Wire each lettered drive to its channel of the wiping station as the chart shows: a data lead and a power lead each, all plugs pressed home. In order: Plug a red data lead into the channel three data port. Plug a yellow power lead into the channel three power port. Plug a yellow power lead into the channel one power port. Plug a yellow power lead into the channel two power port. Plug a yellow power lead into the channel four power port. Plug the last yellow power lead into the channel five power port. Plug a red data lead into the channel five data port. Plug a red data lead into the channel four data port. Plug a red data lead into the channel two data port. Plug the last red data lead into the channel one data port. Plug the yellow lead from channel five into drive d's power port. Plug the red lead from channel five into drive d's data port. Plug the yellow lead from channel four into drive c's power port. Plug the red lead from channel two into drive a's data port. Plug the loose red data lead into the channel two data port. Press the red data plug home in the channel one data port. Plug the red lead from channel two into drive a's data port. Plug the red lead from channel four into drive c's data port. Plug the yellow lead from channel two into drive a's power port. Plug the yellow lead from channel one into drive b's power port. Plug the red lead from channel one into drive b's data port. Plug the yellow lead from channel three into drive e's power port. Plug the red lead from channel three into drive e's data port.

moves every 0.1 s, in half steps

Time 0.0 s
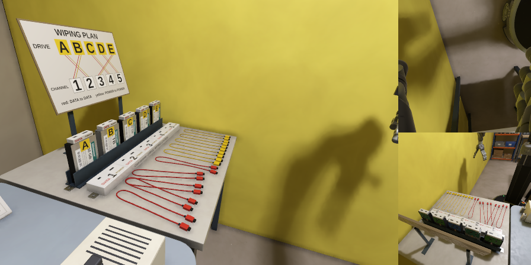C523 R686552410500600500447500415152t500408676i530590678m500590678r470590678e625422361

hold
Ri500503499r500503499
Ri500513494r500513494
Ri500520490r500520490
Ri500527483r500527483
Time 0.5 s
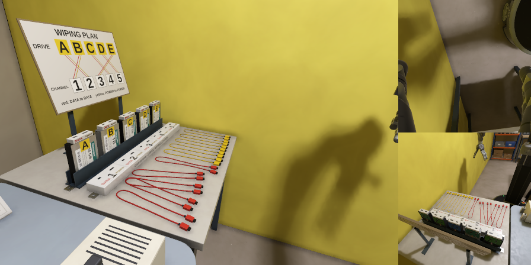C523 R686552410500600500448500415152t500408676i530606671m500590678r470606671e625422361

Ri500521485r500521485
Ri500514489r500514489
Ri500507494r500507494
hold
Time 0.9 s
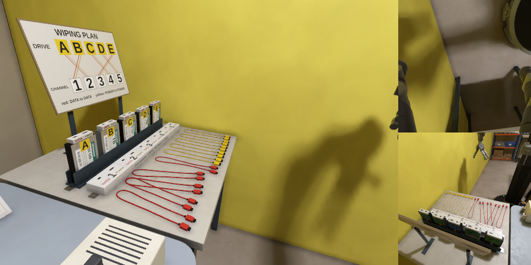C523 R686552410500600500448500415152t500407676i530624658m500590678r470624658e625422361

Rt500501500m500499500
R490500495t500509500m500491500
R474498489500498500500t500512500m500488500
R447496475t500511499m500489499
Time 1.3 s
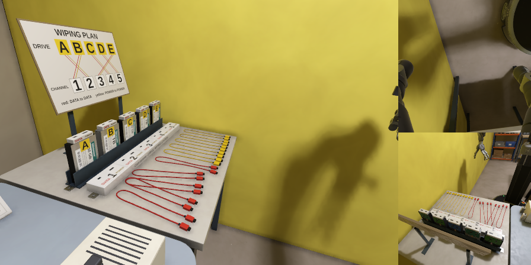C523 R682552408500600500448500414139t500417676i530625657m500579679r470625657e624420360

R419494463500496500500t500509499m500490499
R402494452500494500500t500507500m500489500
R394494449500494500500t500507500m500488500
R392496448498496501500t500507500m500488500e447452463
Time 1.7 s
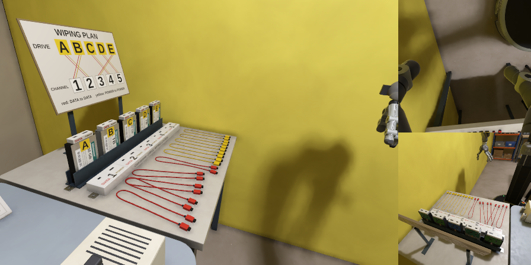C523 R659551398500600501452501412116t500426676i530625657m500566678r470625657e612409354

R392496448498496501500t500507500m500488500e451456461
R392496450498494501500t500508500m500488500e448460460
R392494450498494501500t500508500m500488500
R392494448498494501500t500509500m500488497
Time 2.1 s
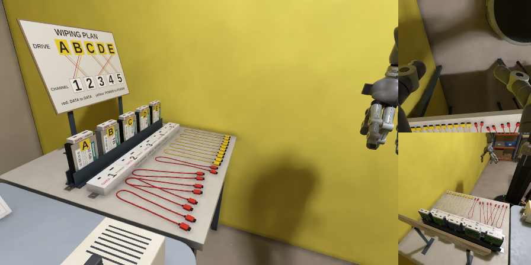C523 R635550386501600501455501411093t500434676i530625657m500551678r470625657e600400345

R392496450498494501500t500509499m500488491
R392496450498494501500t500510499m500487485
R392496450498494501500t500510500m500488486e457474455
R392496448498494501500t500510500m500489491
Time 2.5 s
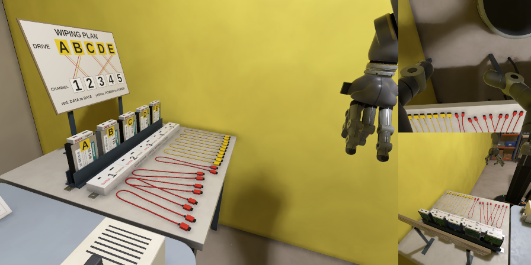C523 R611549375501600501459501409065t500445676i530625657m500534662r470625657e589393334

R392494448498494501500t500511494m500490496
R401494450499496503500t500512490m500494499
R418496455499496503500t500512486
R430498459498496501500t500513487m500499500
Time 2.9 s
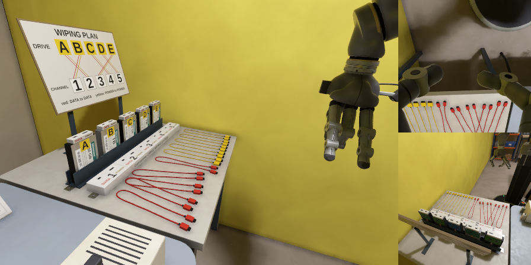C523 R591548364500600500463500407042t500461664i530625657m500526660r470625657e579390324

R433498462500496500500t500510491m500499500
R435498461t500507496
R437496460498496501500t500505499
R442496460498496501500t500495504i500499501m500496499r500499501
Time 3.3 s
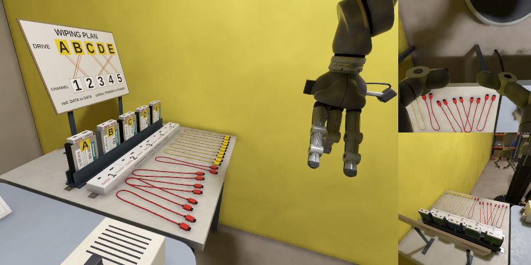C523 R576547355501600500465500406032t500470657i530625657m500525660r470625657e568389314

R442498462t500503501i500501500m500500501r500501500e448506445
R444498460501496502500m500501500e449508440
R445498459e450510438
R444498462500496500500t500502499i500499501r500499501e450514433
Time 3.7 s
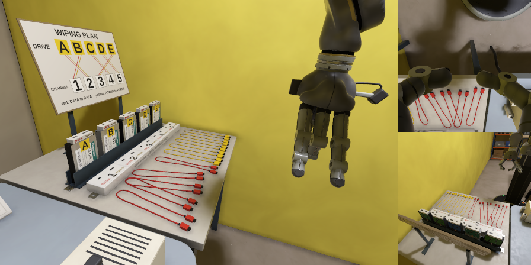C523 R564547346500600500467500406031t500472658i530624657m500526660r470624657e557391300

R444498462e449520425
R444498460498498501500e451524418
R443498458498496501500e451532412
R441498459e451540401
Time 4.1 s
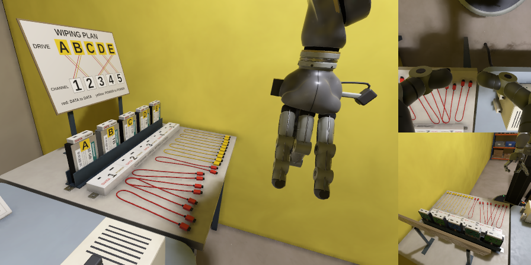C523 R551546337500600500469500405030t500472658i530624657m500526660r470624657e545397281

R441498459501496502500e452548392
R443498458e456560386
R440498457500496500500e461576378
R435498454e468592373
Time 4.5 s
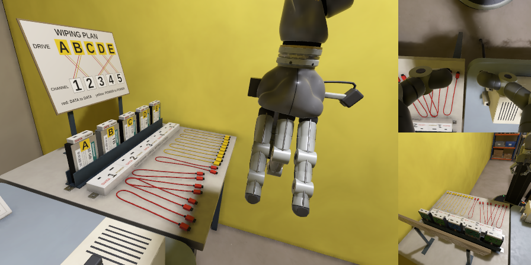C523 R539545329500600500471500404030t500472658i530624657m500526660r470624657e536410255

R435500454498496501500e474606377
R438500456e484616386
R439500455498496501500e495620394
R438500456e503622409
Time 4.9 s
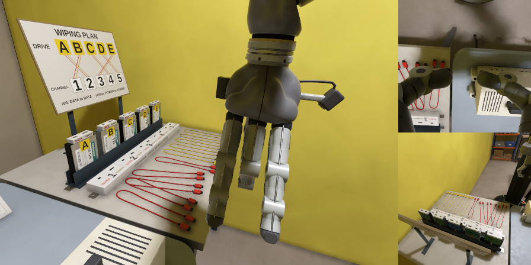C523 R523545317500600500474500403030t500472658i530625657m500526660r470625657e533436228

R438500456500496500500e510628425
R435500454e515630438
R434500453498498501500e516628453
R429500450498496501500e516630468
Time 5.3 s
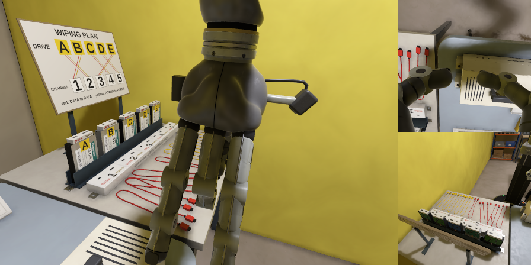C523 R507544306501600501476501403030t500472658i530625657m500526660r470625657e537465213

R424500448498496501500e519628482
R418498444498496501500e516618496
R414498444496496501500e510606509
R431502454e501580519
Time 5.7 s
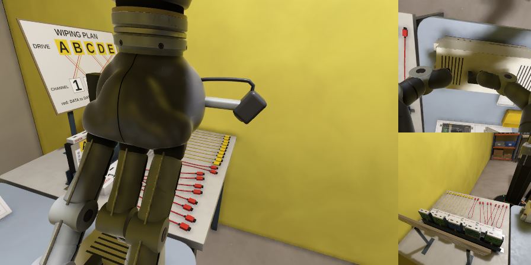C523 R489543293500600501479501402030t500472658i530625657m500526660r470625657e541492210

R461500477e499542513
R488500496498500501500
hold
hold
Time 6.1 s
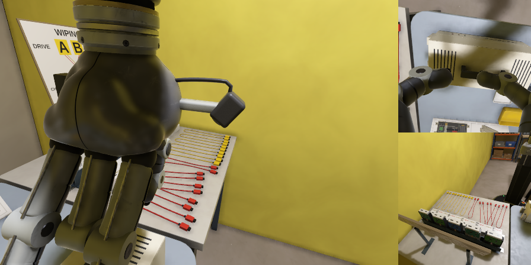C523 R486544291500600500480501402030t500472658i530625657m500526660r470625657e541498212

R501500502
hold
B500500498
B500500493
R501500502 B500500487
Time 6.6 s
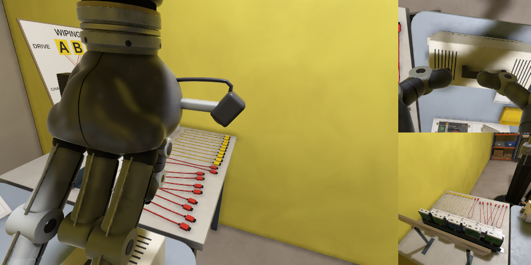C523 R486543291500600500479500402030t500472658i530625657m500526660r470625657e540497213

B500500480
B500500474
R501500502 B500500468
B500500463
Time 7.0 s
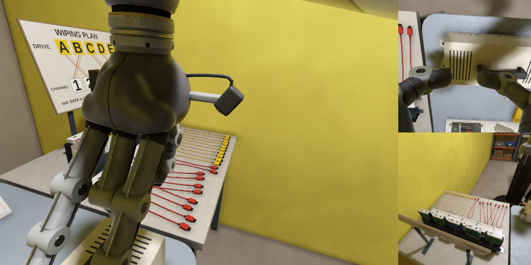C523 R487544300500600500472500404030t500472658i530625657m500526660r470625657e536497219

R501500502 B500500458
R501500502 B500500452
B500500447
B500500442
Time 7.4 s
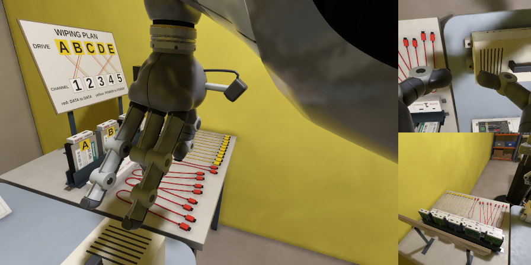C523 R494544321500600500457500410030t500472658i530625657m500526660r470625657e529497232

B500500438
R501500502 B500500434
B500500431
B500500427
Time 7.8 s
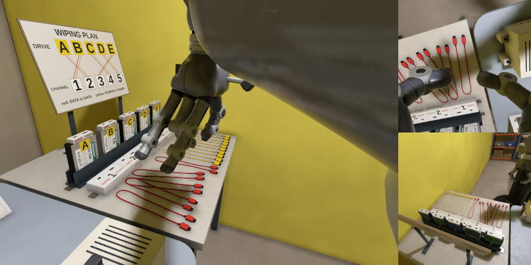C523 R506544346500600500440500420030t500472658i530625657m500526660r470625657e522497251

B500500424
B500500422
B500500421
B500500419
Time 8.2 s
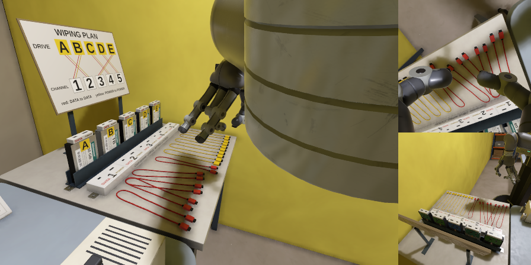C523 R526544370500600500423500437030t500472658i530625657m500526660r470625657e519497275

B500500418
B500500417
B500500417
B500500417
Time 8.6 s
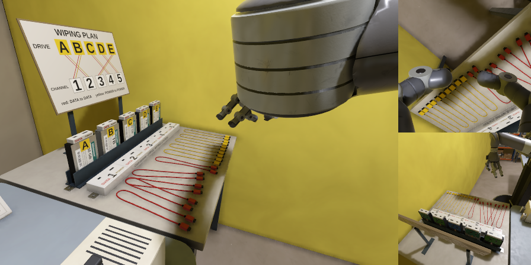C523 R550544388500600500410500456030t500472658i530625657m500526660r470625657e523497300

B500500419
B500500419
B500500422
B500500424
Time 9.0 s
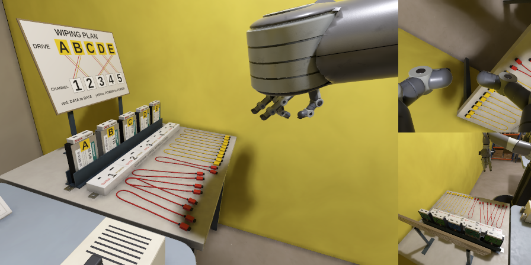C523 R585544403500600500402500483030t500472658i530625657m500526660r470625657e532497322

B500500426
B500500430
B500500434
B500500437
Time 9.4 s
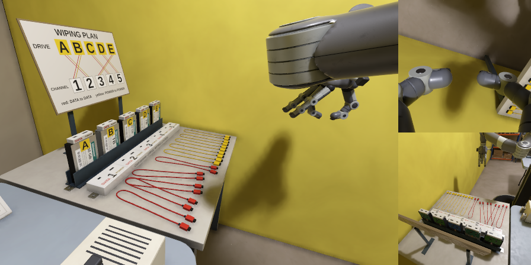C523 R614544406500600500400500505030t500472658i530625657m500526660r470625657e545497340

B500500441
B500500446
B500500452
B500500456
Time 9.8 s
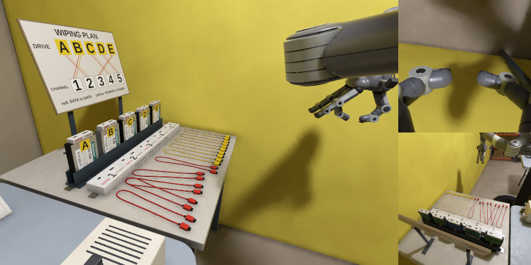C523 R637544405500600500402500521030t500472658i530625657m500526660r470625657e558497351

B500500461
B500500467
R497500499 B500500473
B500500479
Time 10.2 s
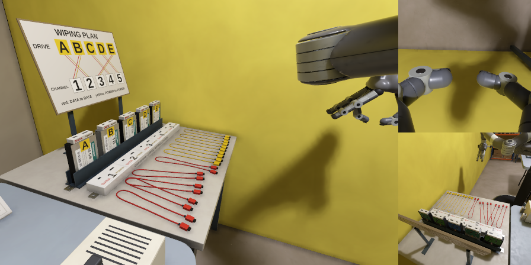C523 R651544402500600500405500532030t500472658i530625657m500526660r470625657e566497357

B500500485
R498498501 B500500492
hold
B503500504
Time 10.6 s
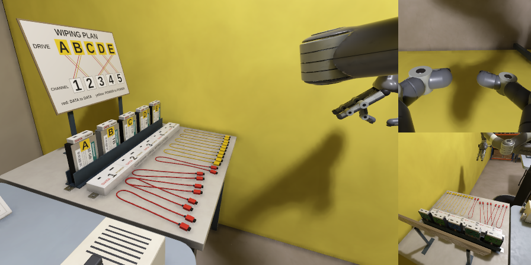C523 R654543401500600500406500535030t500472658i530625657m500526660r470625657e568497358

B507500511
R503502501 B511500518
B515500524
R498500501 B519501530
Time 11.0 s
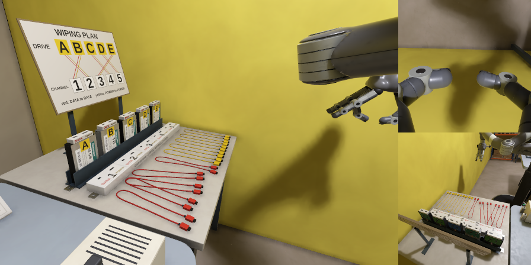C523 R651544406500600500405500530030t500472658i530625657m500526660r470625657e567497359

B523501536
B527501541
B530501546
B534502552
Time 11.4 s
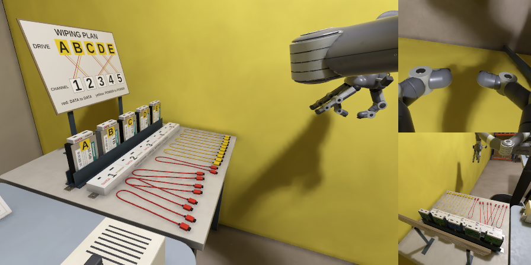C523 R640544419500600500402500518030t500472658i530625657m500526660r470625657e563497362

B537502557
B539502560
R500500500 B542503565
R499500498500498500500 B545503570
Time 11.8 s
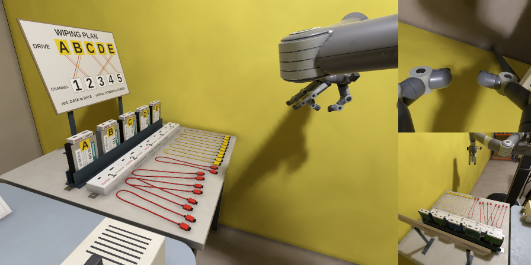C523 R622543435500600500400500498030t500472658i530625657m500526660r470625657e558497364

R498500501 B547503571
B549503574
B551504578
B552504580
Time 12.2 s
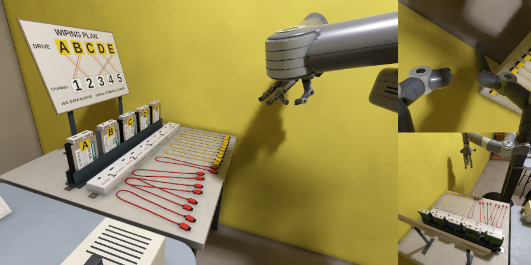C523 R596543450500600500403500474030t500472658i530625657m500526660r470625657e550497366

B552504579
B553504581
B553504581
B553505581
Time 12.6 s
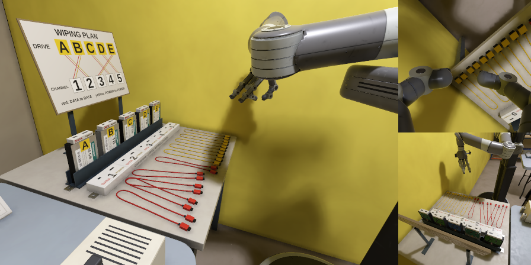C523 R569543458500600500411500454030t500472658i530625657m500526660r470625657e542497366

B553505582
R499500498 B552504579
B551504576
B550504576
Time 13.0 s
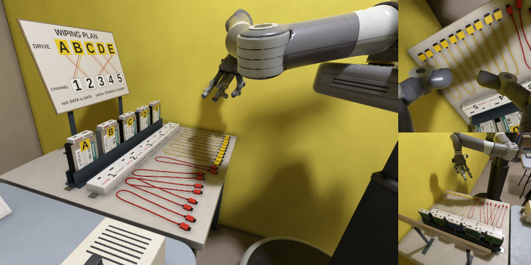C523 R533544460500600500428500431030t500472658i530625657m500526660r470625657e534497363

B548504573
B546504570
B543504566
B541503561
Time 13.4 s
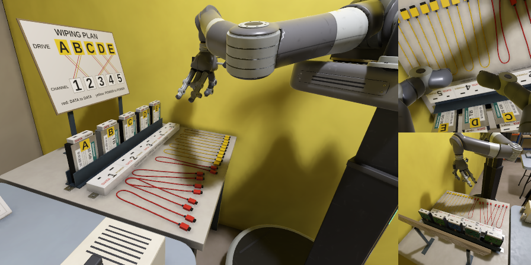C523 R508544454500600500443500418030t500472658i530625657m500526660r470625657e527497359

B538503556
R501500502 B535503553
B532502547
B528502541
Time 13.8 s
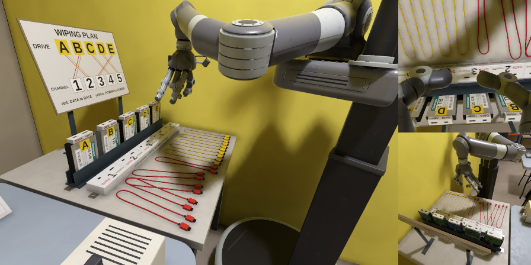C523 R485544444500600500461500408030t500472658i530625657m500526660r470625657e523497356

R501500502 B525502536
B521502529
R501500502 B517501522
B513501516
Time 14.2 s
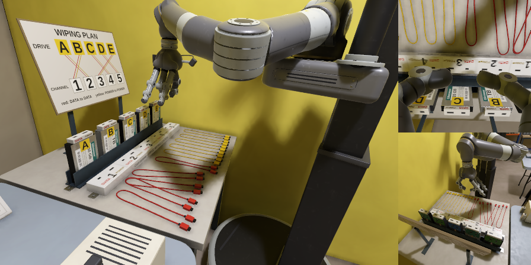C523 R473544437500600500471500404030t500472658i530625657m500526660r470625657e521497354

B509501512
R501498502 B504501507
hold
hold
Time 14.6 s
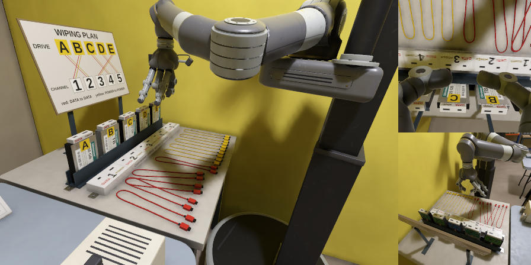C523 R471544437500600500472500404030t500472658i530625657m500526660r470625657e519497354

R502500499
R499500498500502500500
R500500500
hold
